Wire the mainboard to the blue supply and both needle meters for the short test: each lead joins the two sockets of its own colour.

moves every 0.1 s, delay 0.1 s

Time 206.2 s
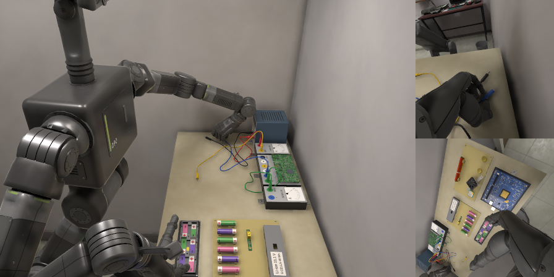C531 R484645372534529589517592464096t515488623i521606624m504606625r487607622l472604602e398651332 L519704586500591541594486531009t518470607i518436608m506456574r490460566l478461559e474631567

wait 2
L498501500500499501500
L497502500500498501500
L496503500500497502500
L496502501500497502500
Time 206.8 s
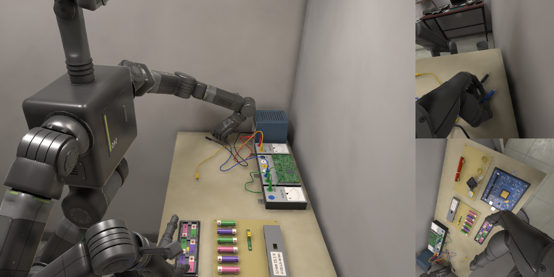C531 R484645372534529589517592464096t515488623i521606624m504606625r487607622l472604602e398651332 L518704586499591541594487532009t518470607i518436608m506456574r490460566l478461559e474631567

L496502501500498502500
L497503501500498501500
L498504501
L499505501
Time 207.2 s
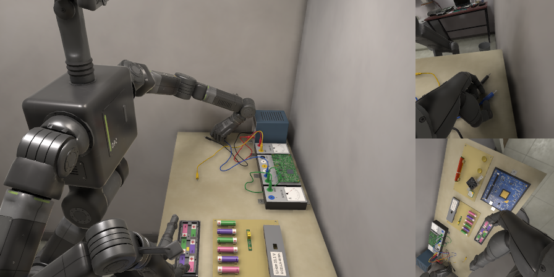C531 R484645372534529589517592464096t515488623i521606624m504606625r487607622l472604602e398651332 L516706587495591541593489535009t518470607i518436608m506456574r490460566l478461559e474632566

L499505501
L499505501
L500505501
L500505500
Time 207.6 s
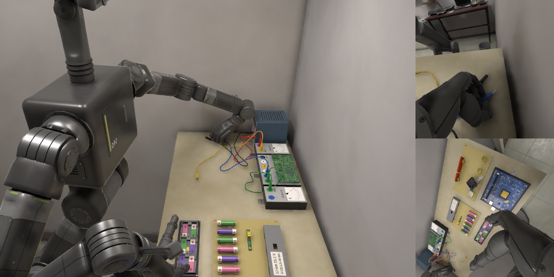C531 R484645372534529589517592464096t515488623i521606624m504606625r487607622l472604602e398651332 L516708587495591541593489536009t518470607i518436608m506456574r490460566l478461559e474633566

L500504500
L500499499
hold
L501499500i500499501
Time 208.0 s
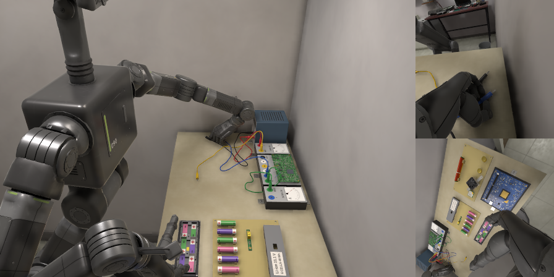C531 R484645372534529590517592464096t515488623i521606624m504606625r487607622l472604602e398651332 L515709587495591541593489536008t518470607i518437607m506456574r490460566l478461559e475633565

Li500499500
hold
hold
Lt500496500i500503500
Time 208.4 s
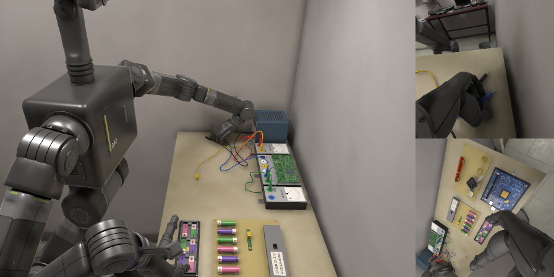C531 R484645372534529589517592464096t515488623i521606624m504606625r487607622l472604602e398651332 L516709587495591541593489536009t518470607i518436608m506456574r490460566l478461559e475633565

Lt500495500i500505500
L500500499
Li501505500
Li501505500
